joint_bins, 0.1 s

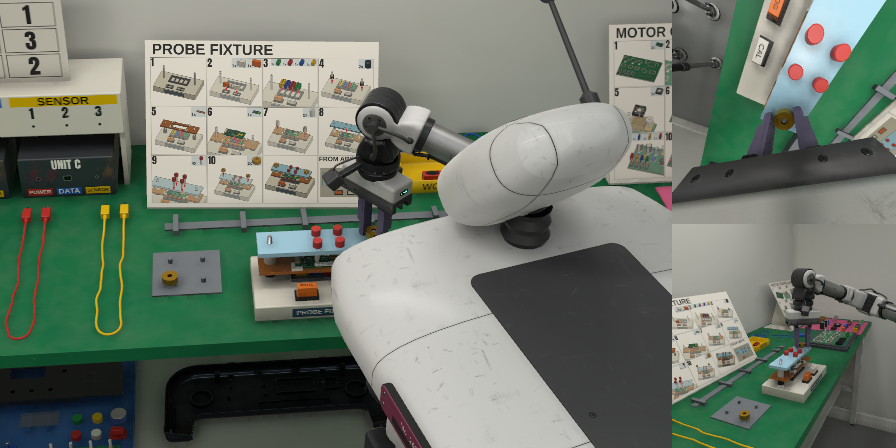R joints 63 94 -70 110 -79 107 -65, 681 -64 107, 0 0 -100, 91 41 0, 26. Torso joints 500. Camera -642 568 1205, 74 -32 -60, -37 -93 3

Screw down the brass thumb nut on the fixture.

128 128 128 128 128 128 132 54 128
